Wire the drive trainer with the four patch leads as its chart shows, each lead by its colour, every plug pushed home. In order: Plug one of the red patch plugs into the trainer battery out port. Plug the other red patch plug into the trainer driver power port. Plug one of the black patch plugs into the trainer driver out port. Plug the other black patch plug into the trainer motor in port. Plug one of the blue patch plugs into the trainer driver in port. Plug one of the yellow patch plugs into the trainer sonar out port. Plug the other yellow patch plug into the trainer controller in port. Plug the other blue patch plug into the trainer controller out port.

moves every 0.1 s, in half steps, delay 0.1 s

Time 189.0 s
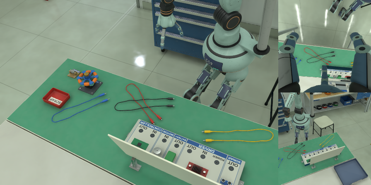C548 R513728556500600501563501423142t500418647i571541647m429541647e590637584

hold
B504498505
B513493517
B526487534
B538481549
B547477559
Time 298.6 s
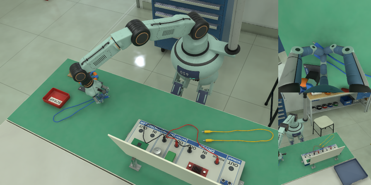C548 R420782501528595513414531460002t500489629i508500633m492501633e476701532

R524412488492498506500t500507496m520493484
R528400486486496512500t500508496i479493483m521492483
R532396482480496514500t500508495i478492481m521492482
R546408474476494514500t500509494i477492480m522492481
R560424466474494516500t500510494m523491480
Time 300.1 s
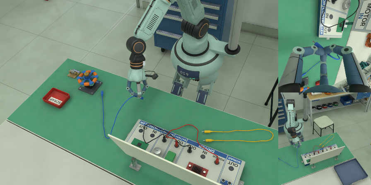C548 R476747467494590456426467442001t500491631i508500635m492500635e529645547

R600502442480486520500m529488469
R600500442482486520500t500516487i470488468
R602500440484488520500
R602502438486488522500
R612500432484486524500
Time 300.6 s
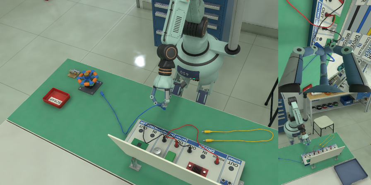C548 R504747451484578440441444442001t500491631i508500635m492500635e538642549

R622498424480486524500
R622496426482488524500
R614496428482490524500
R602498424482494524500
R592504416482496522500
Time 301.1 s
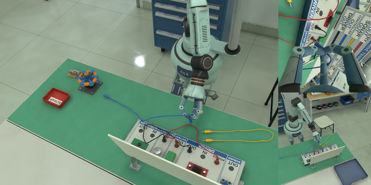C548 R535747431475562426463423448001t500491631i508500635m492500635e545645539

R576524414488500518500
R558546416492502516500
R526568428498506514500
R494580444502508510500
R476570458502506504500
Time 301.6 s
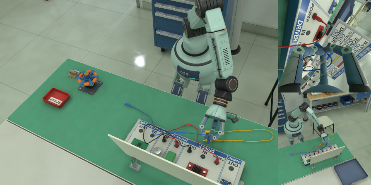C548 R550758410463552423474415454001t500491631i508500635m492500635e556659516

R472548470500504502500
R482524484
hold
hold
hold
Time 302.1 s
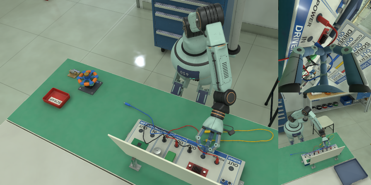C548 R545767404460552424474415455001t500491631i508500635m492500635e556669506

hold
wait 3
R500504500500500502500
R502508500
R502510500500500502500
R500508500498500502500
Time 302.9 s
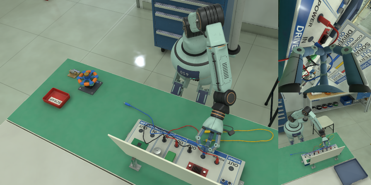C548 R546768404460552424475414455001t500491631i508500635m492500635e556669506

R498508498498500502500
R494508498
R492508496
R494506496
R498506498m529487469
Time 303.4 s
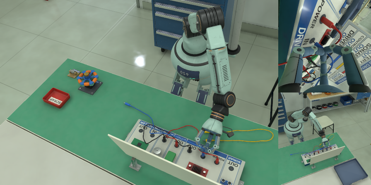C548 R545770404459551424476414456001t500491631i508500635m492500635e556671504

R498508500
R498510500
R500512500i469487468
R500512500
hold
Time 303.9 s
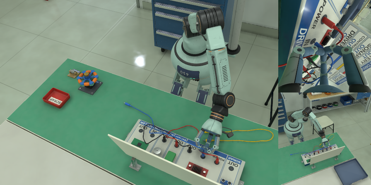C548 R545771404459551424476414456000t500492631i508500635m492501635e556672504

Rm530487468
R498502498
hold
hold
R498506500504500500500
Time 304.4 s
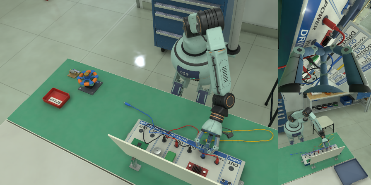C548 R545772404459551424476414455000t500491631i508500635m492501635e556672503

R498512498506500498500
R498516498506500496500
R500518500508500496500
R500522500508500496500
R498522498508500496500m530486468
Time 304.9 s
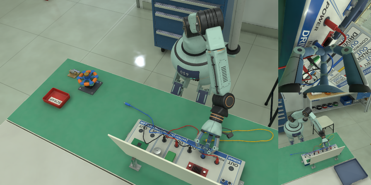C548 R545773404461555426474416452000t500492631i508500635m492501635e556672503

R498524500508500496500
R498528500508500496500t500515487
hold
hold
hold
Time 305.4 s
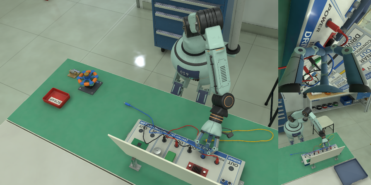C548 R545774404462559428471419449000t500494631i508503636m492503635e555672504

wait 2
R498514500494500506500t500512489i471486471m527485471
R500502500484500512500t500502496i485493485m514493485
R500498498488500508500t500491502i502504495m497503495
R500496498496500504500t500487503i509509497m490508497
Rt500488503i511510498m489510498
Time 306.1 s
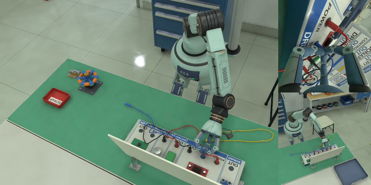C548 R545773404460551424476414455003t500490630i509502633m491502632e556673503

R502496500t500490502
R500494500i504503501m496503501
R500492502i501500501
R504490508t500501500
R508490514i499499500
